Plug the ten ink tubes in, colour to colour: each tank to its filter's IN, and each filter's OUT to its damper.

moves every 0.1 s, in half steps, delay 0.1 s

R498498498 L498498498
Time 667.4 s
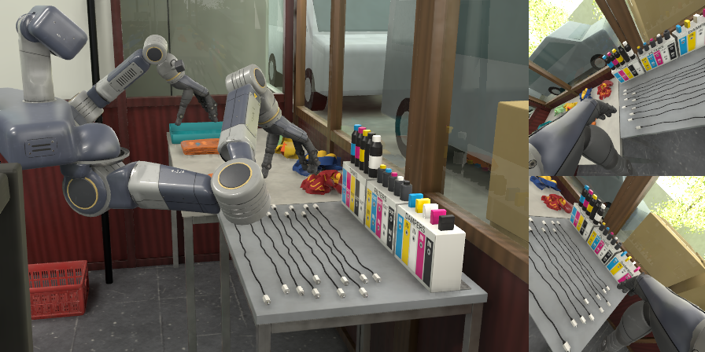C516 R514596592500600500586500552096t515488623i521606624m504606625r487607622l472604602e489583510 L452586697500600500414500448096t515512623i521394624m504394625r487393622l472396602e367579700

Lm500502500
Li498500500m500519499r500511501l500502501
Li496500500m500544485r500542494l502524507
Li495500500m501555462r502564467l506554496
Lm502542456r503552448l507561468
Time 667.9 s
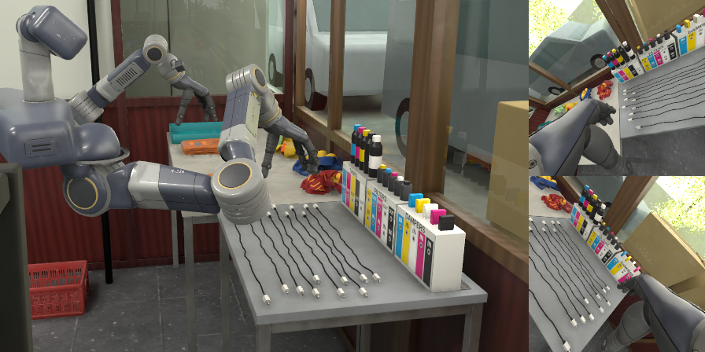C516 R514596592500600500586500552096t515488623i521606624m504606625r487607622l472604602e489583510 L452586697500600500414500448086t515512623i518395624m504427618r487422620l473410608e367579700

Li498500500m502518468r502524456l504538454
Lm501504487l502512463
Lm501501494r500500495l500500483
Lm500500496r500499495l501500494
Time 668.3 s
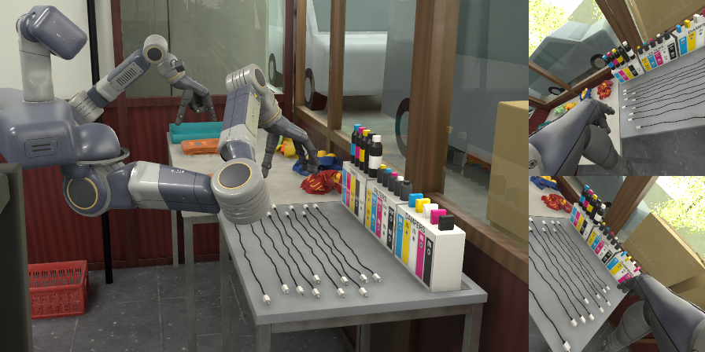C516 R514595592500600500586500552096t515488623i521606624m504606625r487607622l472604602e489583510 L452586697500600500414500448072t515512623i516395624m506456578r490461570l478461563e367579700

R498494500 L498494500r500499496
R498482500e500482502 L498482500e502482500
R498464498e500466502 L498464498e502466500
R498452498e502458502 L496450498e504456501
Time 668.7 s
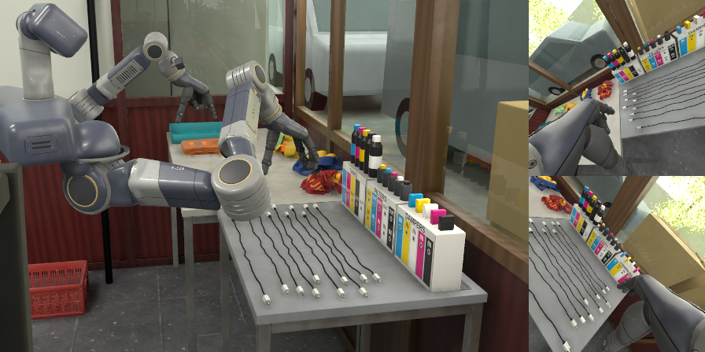C516 R514593592500600500586500552096t515488623i521606624m504606625r487607622l472604602e490581510 L452583697500600500414500448072t515512623i515395624m506456575r490460567l479461559e367578700

R496450498e501456504 L496450498e504456501
R498452498e502456502 L498454498e504456501
R498454500e500456502 L498456498e502456500
R498458500e500460502 L498458500e502460500
